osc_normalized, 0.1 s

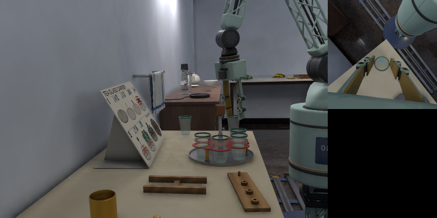R 86 -400 100, -9 9 -99, 71 71 0, 62. Camera 1535 -396 358, -96 -22 -16, -22 97 -4

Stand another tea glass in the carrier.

[0.000, 0.000, 0.000, 0.000, 0.000, 0.000, 0.38]
